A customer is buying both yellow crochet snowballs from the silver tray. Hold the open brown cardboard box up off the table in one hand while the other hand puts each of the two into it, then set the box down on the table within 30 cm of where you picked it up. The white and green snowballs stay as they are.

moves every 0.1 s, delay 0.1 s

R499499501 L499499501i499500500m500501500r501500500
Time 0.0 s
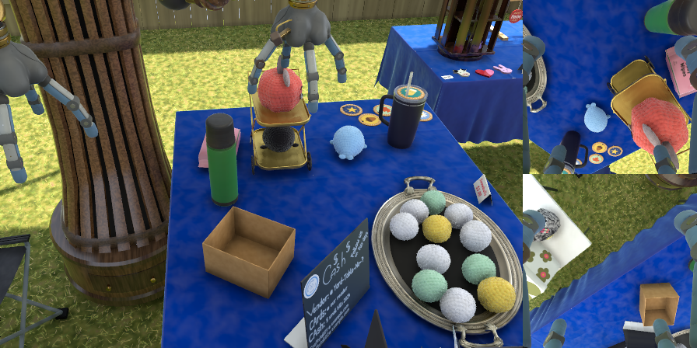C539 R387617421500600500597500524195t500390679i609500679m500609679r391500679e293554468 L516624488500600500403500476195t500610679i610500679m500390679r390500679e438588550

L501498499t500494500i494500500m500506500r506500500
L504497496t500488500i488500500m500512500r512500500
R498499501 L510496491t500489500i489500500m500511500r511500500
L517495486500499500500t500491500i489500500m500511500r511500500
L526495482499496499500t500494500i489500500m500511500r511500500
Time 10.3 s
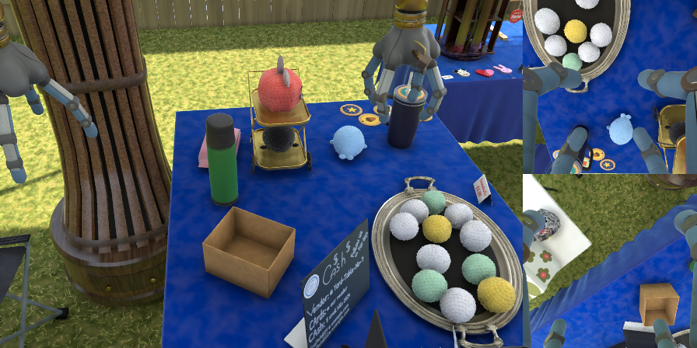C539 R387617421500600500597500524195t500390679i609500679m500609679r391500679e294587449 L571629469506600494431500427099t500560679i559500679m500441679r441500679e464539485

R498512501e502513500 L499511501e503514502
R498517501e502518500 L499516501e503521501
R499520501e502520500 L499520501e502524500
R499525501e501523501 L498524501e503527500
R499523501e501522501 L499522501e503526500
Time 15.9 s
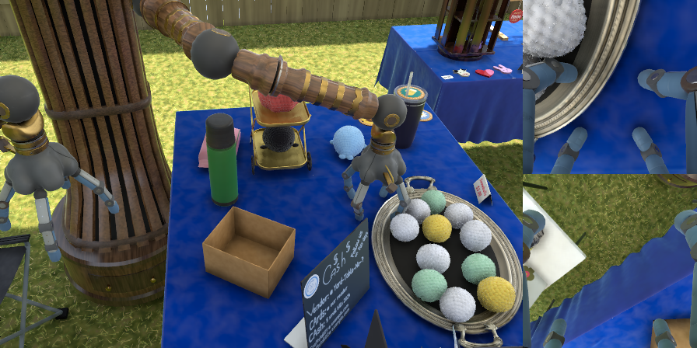C539 R387668421500600500597500524195t500390679i609500679m500609679r391500679e295638449 L568706472502600498433500426099t500560679i568501680m500441679r441500679e468604486

L494503508i485497499
L495503507i485498499
L496503506502501502500i485498499
L496503505
Li488498498
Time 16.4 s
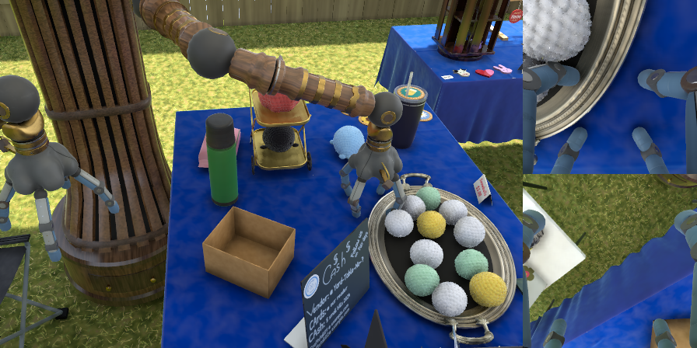C539 R387668421500600500597500524195t500390679i609500679m500609679r391500679e295638448 L567706475502600498432500426099t500560679i561500679m500441679r441500679e466604485

hold
Li490498499
hold
Rt500503500i498500500m500498500r502500500 Li492499500
R501499501t500508500i492500500m500492500r508500500e499493498 L496503504
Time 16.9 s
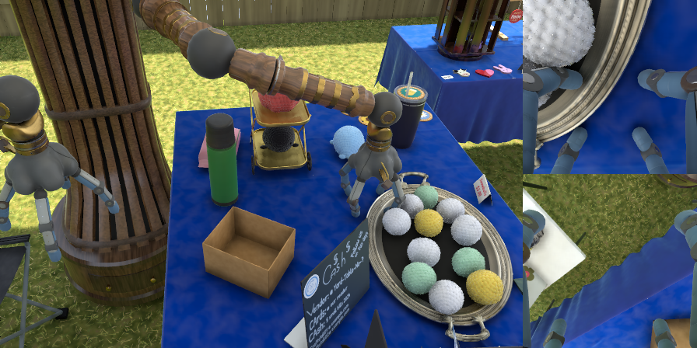C539 R387668421500600500597500524195t500391679i609500679m500609679r391500679e295638448 L567706475502600498432500426099t500560679i558499679m500441679r441500679e466604485

R503499501t500512500i488500500m500488500r512500500e499489497 L496503505i493499499
R506499501500500499500t500510500i489500500m500489500r511500500e501489497 L495503506i493499499
R510499502t500507500i489500500m500489500r511500500e504489497 L495503507
R514498502499499499500t500505500i489500500m500489500r511500500e506484496 L494502509
R517498503499499498500t500505500i489500500m500489500r511500500e506482496 L493502511502501502500i494499500
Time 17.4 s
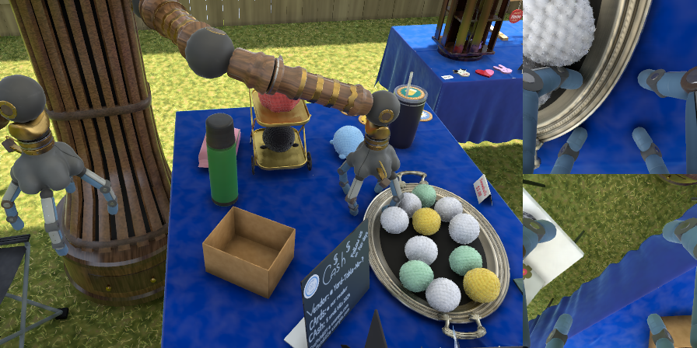C539 R390668422500600500597500524168t500405679i593500679m500593679r407500679e295633447 L566706477502600498432500427099t500560679i558500678m500441679r441500679e465603485

R521498503499500498500t500506500i489500500m500489500r511500500e510479496 L492502512
R524498504499500498500t500507500i489500500m500489500r511500500e513477496 L492503513i495499500
R527498504499499498500t500508500i489500500m500489500r511500500e516473496 L492503513502501502500
R528498503499499497500t500509500i489500500m500489500r511500500e518480498 L492503513i494498500
R530498504498499497500t500509500i489500500m500489500r511500500e523489500 L492503513502501502500
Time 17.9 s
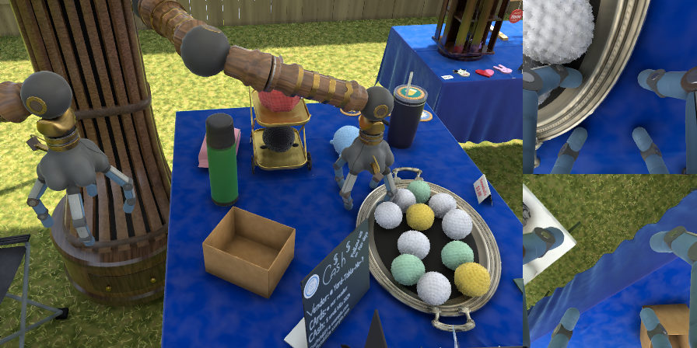C539 R406667423504600498597497525137t500418679i574500679m500574679r426500679e303619445 L563706482502600498431500428099t500560679i560501679m500441679r441500679e463601484

R529498504498499497500t500509500i488500500m500488500r512500500 L492503514
R529498504499499497500t500509500i488500500m500488500r512500500 L491503514502501502500
R529498503499500497500t500509500i488500500m500488500r512500500 L491503513i493497500
R529499504498500497500t500511500i487500500m500487500r513500500 L492503513
R529498504498499497500t500512500i487500500m500487500r513500500 L492503513502501502500
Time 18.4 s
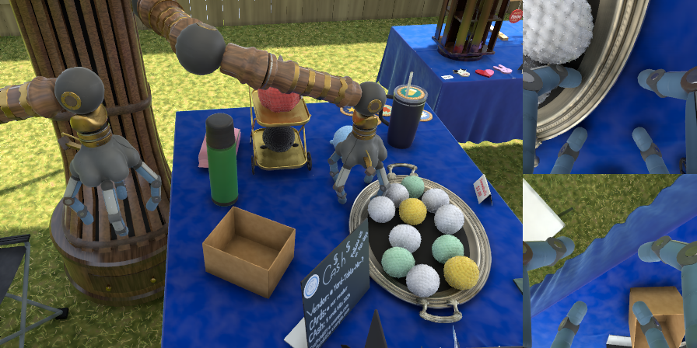C539 R421666424507600496596494526108t500431679i558500679m500558679r442500679e314617446 L560706488502600498430500429099t500560679i560500679m500441679r441500679e461600483

R529498504t500512500i487500500m500487500r513500500e525495505 L492503514e502501500
R529498504498499498500t500513500i487500500m500487500r513500500 L492503514
R529498504498499497500t500513499i487500499m500487499r513500499 L492503514503501502500i492498499
R528498504t500513499i487500499m500487499r513500499 L491503513
R529498503499500497500t500513500i488500500m500488500r512500500 L491503512502501502500
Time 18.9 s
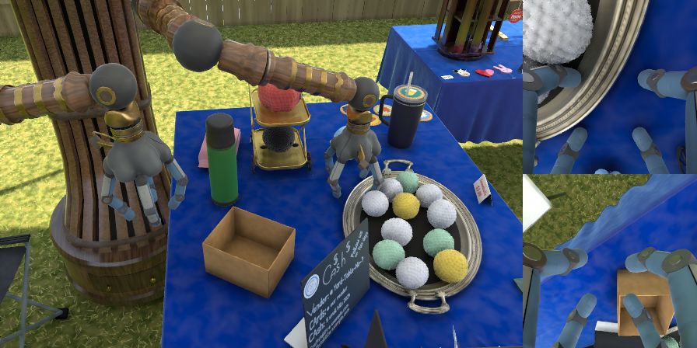C539 R437666426511599494596491528067t500451679i538500679m500538679r462500679e327615448 L557706494502600498428500430099t500560679i560500679m500441679r441500679e459598482

R529498504498499497500t500512500i495500500m500495500r505500500 L492503511
R529498504498499497500t500512500i495500500m500495500r505500500e525495509 L494503510
R529497504498499497500t500502499i495500498m500495498r505500498 L495503508
R529498504498500497500t500509495i482500492m500482492r518500492 L495503507
R528500504498500498500t500504500i499500500m500499500r501500500e528505514 L495502506
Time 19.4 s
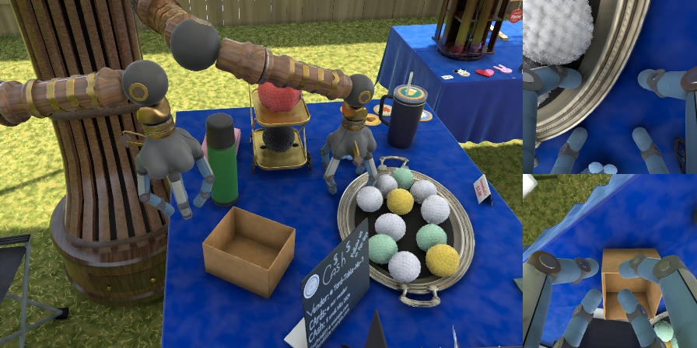C539 R454665428515599492595488529041t500466678i527500678m500527678r473500678e341613453 L555706497502600498428500431099t500560679i560500679m500441679r441500679e458597482

R526503503498499498500t500501501i504500502m500504502r496500502e526506514 L497499503
R523508503t500499503e521503513 L499496501
R515512503499500498500t500502499i497500499m500497499r503500499 L499490500i493499499
R507515502t500511494i483500491m500483491r517500491 L499484499e501495501
R501514501t500501500i499500500m500499500r501500500 L499475498i502501500e500490501
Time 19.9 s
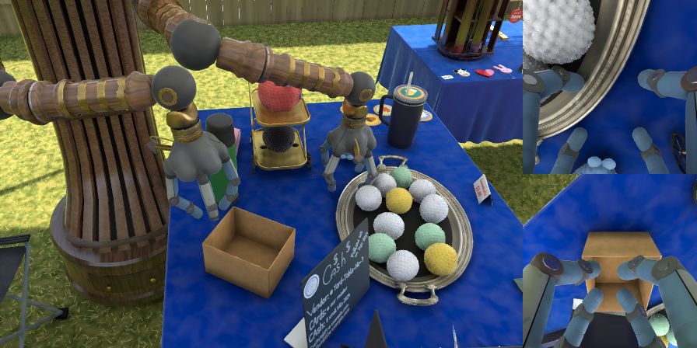C539 R467671429518598491594486530027t500474676i521500676m500521676r479500676e353616460 L555703498500600500428500431099t500560679i553498678m500441679r441500679e458595482

R499511501t500505499i495500498m500495498r505500498 L500469497i506502501e498487501
R499507501t500507497i492500495m500492495r508500495 L503465494e500487502
R499504501t500497502i509500503m500509503r491500503 L506465489e503488503
L507470487i502500500e504491503
Ri513500506 L507476487e505495503
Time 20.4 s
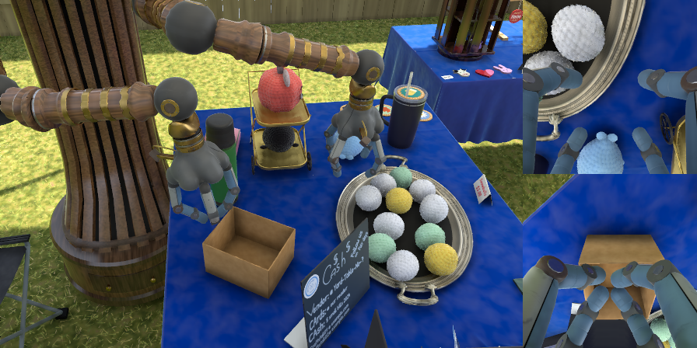C539 R467675429518598490594485530029t500474677i523500676m500523676r477500676e353618460 L557686493500600500428500431099t500560679i559500679m500441679r441500679e457587483

L505483490
L503488494
R498499501
Rm500500501r500500501
L499499501
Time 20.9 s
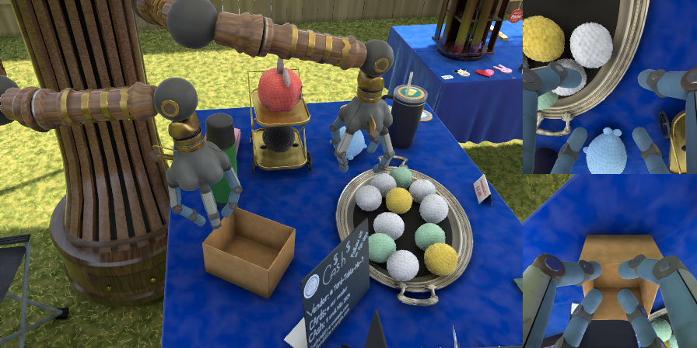C539 R467675429518598490594485530037t500472679i528500678m500528678r472500678e353618460 L559681490500600500428500431099t500560679i560500679m500441679r441500679e457585483

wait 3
R498498501
R498498502
hold
R498499501
hold
hold
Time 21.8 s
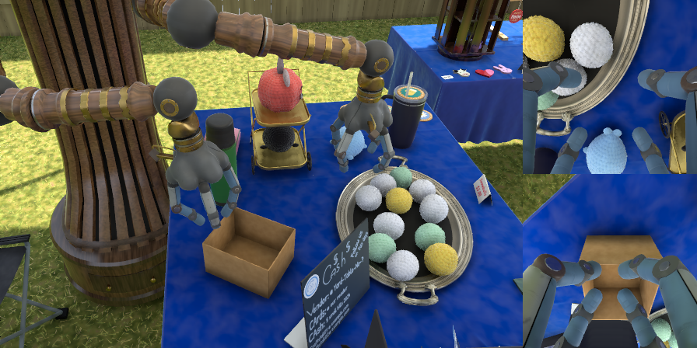C539 R466675429518598490594485530037t500472679i528500678m500528679r472500679e352618459 L559681490500600500428500431099t500560679i560500679m500441679r441500679e457585483

R499503501
R498509501
R498517500
R498521500
R498523500
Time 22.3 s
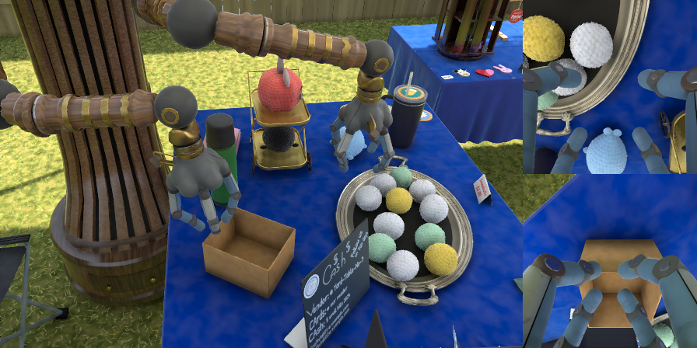C539 R466680429518598490594485530037t500472679i528500678m500528679r472500679e352620460 L559681490500600500428500431099t500560679i560500679m500441679r441500679e457585483

R498522501t500502501i498500501m500497500r503500500
R499517501t500505501i496500501m500494500r506500500
R499512501t500505500i495500500
Rt500506499i494500499m500494499r506500499
Rt500506500i494500500m500494500r506500500
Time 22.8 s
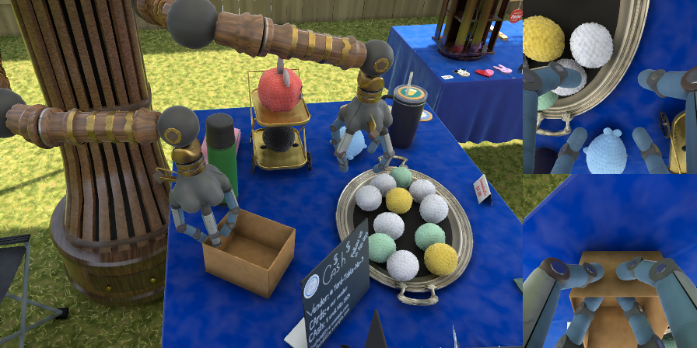C539 R466690429518598490594485530025t500477679i523500679m500522679r478500679e352627461 L559681490500600500428500431099t500560679i560500679m500441679r441500679e457585483

R499498501t500505500i495500500m500495500r505500500
Rt500505500i495500500m500495500r505500500
Rt500506500i494500500m500494500r506500500
Rt500506500i494500500m500494500r506500500
Rt500506500i494500500m500494500r506500500
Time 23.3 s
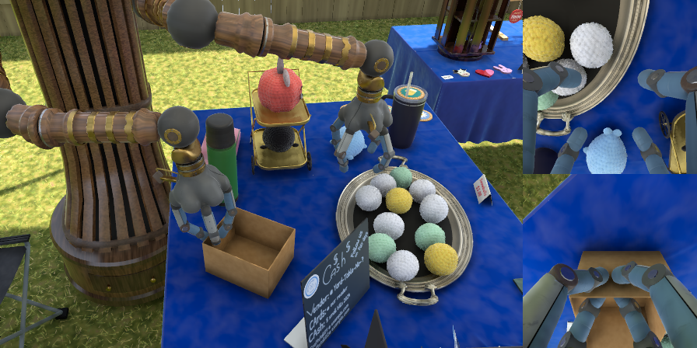C539 R466690429518598490594485530009t500486680i515500680m500515680r485500680e352627461 L559681490500600500428500431099t500560679i560500679m500441679r441500679e457585483

Rt500500499i494500499m500498499r502500499
Rt500504497i496500497m501494496r506499496
R499495501t500507496i492500495m501490494r510499494
R499490501t500510495i489501493m501486492r514499492e503491500
R499482501e503488500
